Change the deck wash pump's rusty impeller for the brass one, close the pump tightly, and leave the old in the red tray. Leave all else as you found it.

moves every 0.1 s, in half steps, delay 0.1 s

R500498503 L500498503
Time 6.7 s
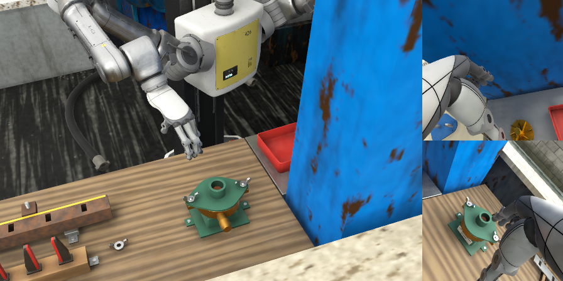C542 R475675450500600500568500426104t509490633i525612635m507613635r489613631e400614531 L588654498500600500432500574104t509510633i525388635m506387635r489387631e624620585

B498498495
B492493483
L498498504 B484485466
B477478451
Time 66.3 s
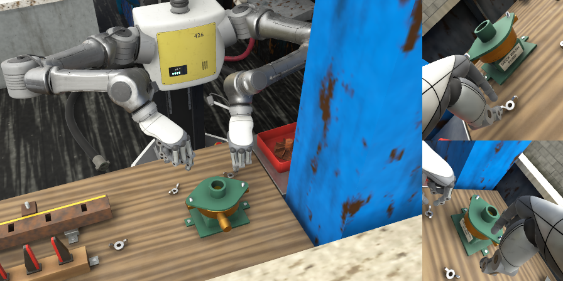C542 R469691445506600495584493446026t514521634i516580636m506547580r489543571e363655497 L512716465500600492498508600005t516465633i517435634m507453579r489457570e585654540

R479574512t501507500i500495500e478526511 L501502502t499502501i499498501m500500501r500500501
R495576506t500502500i500495500e492532499 L501502502t499506502i499493502m500500501
R500570503t501503500e498532494
R501558502t500501500i500499500 L502500503
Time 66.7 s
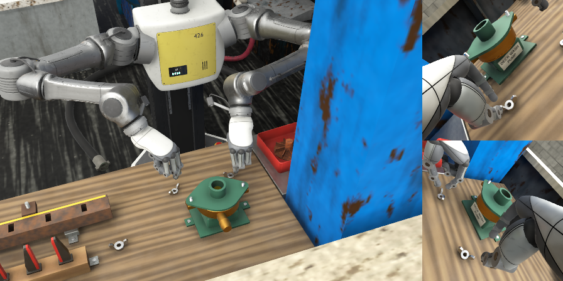C542 R465704447507600496584492447016t515528634i517573636m507547580r489543571e359658498 L512716465500600492498508600006t516465633i517434635m507453580r489457571e585654540

R501548504t500506499i500493498m500500499 Lt500501500
R501536504t500500501i500499500m500501500 L501500502
R501524502t499500500i500499500 L500500503
R501512502t500506499i500495499m500500499r500500499
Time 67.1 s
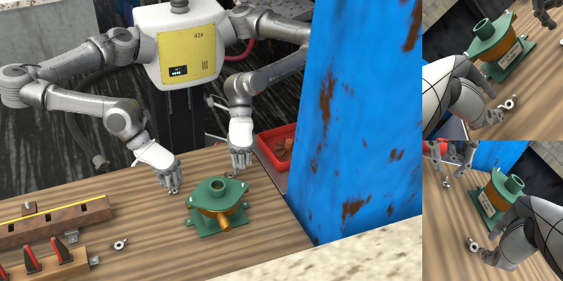C542 R465716447507600496585492447011t515530634i517568635m507547580r489543571e359664498 L512717465500600492498508600011t515469634i517430636m507453580r489457572e585655539

Rt500501500i499501500m500500501r500500501
Rm500500501r500500501
Rm500500501
R501498502t500501500i500499500 L501500502t500499500i500502500
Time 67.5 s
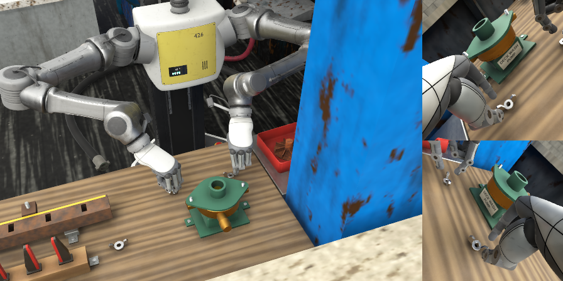C542 R465717447507600496584492447010t515532634i516569635m507547581r489543572e359664498 L512717465500600492498508600011t515469634i517430636m507453580r489457572e585655539

R500506500500504500500t501505500i501496500 L503508500500496500500t501495500i500505500
R499514498500508500500t501506500i501496500 L506516501500490500500i500505500
R498520501500510500500t501505500i500496500 L504520502500488500500t501496500i501506500
R500520503500510500500t501505500i500496500 L501520502500488500500t501496500i501506500
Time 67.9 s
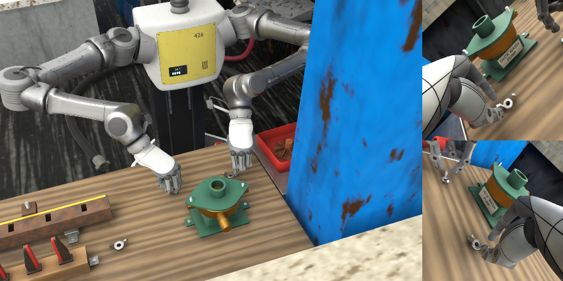C542 R465719446507600496583492444004t516536634i517565635m507547580r489543572e359666497 L512719465500600492493508599004t516464634i517435636m507453580r489457572e584656538

R501512502498508501500t501504500i500496500 L501512502i501506500
R501504502t501504500i501495500 Lt500496500i500506500
Rt501504500i501495500 Lt500496500i500505499
Rt501504500i501495500 Li500504499
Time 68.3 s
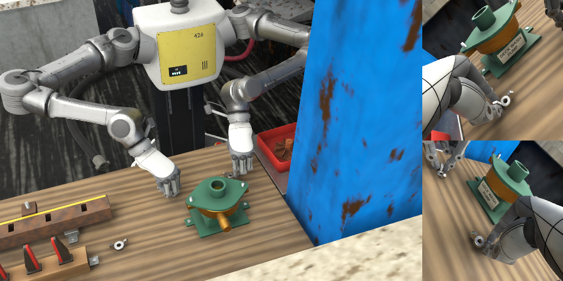C542 R465722446506600495580492440000t517541634i518561636m507547580r489543572e359668497 L512722465501600493489507599000t517461634i517441636m507453580r489457572e584657538

Rt500503499i500496499 Lt500494498i501508497m500500499r500500499
Rt501512495i502488495m500500497r500500497 Lt501485495i503516494m500500496r500500497
Rt502520492i503481491 Lt502478490i504524489
Rt502522490i504479490m500500496r500500497 Lt502478491m500500497r500500497
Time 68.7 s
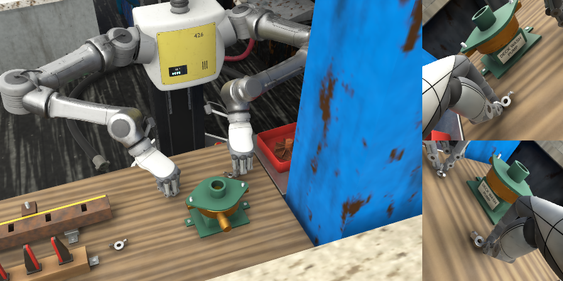C542 R465721446506600495580492440000t517542634i518559636m507547580r489543571e359668497 L512722465501600493489508599000t517460634i518443636m507452579r489457570e584657538

R501496502t502522491m500500497r500500497 Lt502478491m500500497r500500497
R501494502t502522491m500500497r500500497 L500494503t502479492i503523490m500500497r500500497
R501482502t502521491m500500497r500500497 L500482503t502479491m500500497r500500497
R500466503t502522491m500500497r500501497 L501468504t502479491m500500497r500499497
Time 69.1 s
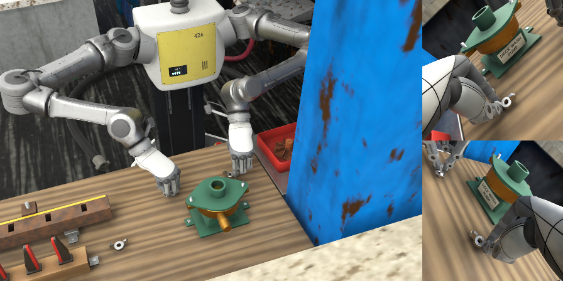C542 R465721446506600495580492440000t517543634i518558635m507547575r489543566e359667497 L512721465501600493489507599000t517459634i518444636m507452574r489457566e584656538

R501444504t502522491m500500497r500501497 L502446503t502478491m500500497r500499497
R502426503t502522491m500500497r500501497 L501426502t502478491m500500497r500499497
R503408498t502522491m500500497r500501497 L503408498t502478491m500500497
R508400490t502522491m500500497e517456496 L505400489t502478491m500499497r500499498
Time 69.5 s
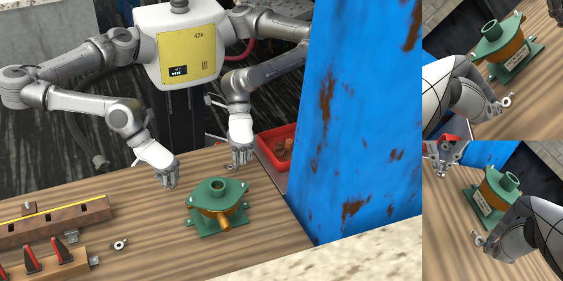C542 R465709446506600495580492441000t517543634i518558635m507547571r489545562e359661498 L512709465501600492489508599000t517459634i518444636m507452570r489455562e584649540

R520410466t502522491m500501497r500501499e536462482 L510412461t502478491
R533434440t502522491r500502499 L516434432t502478491r500498499
R543464418t502522491 L521464412t502478491
R547486413t502522491 L524488405498502501500t502478491
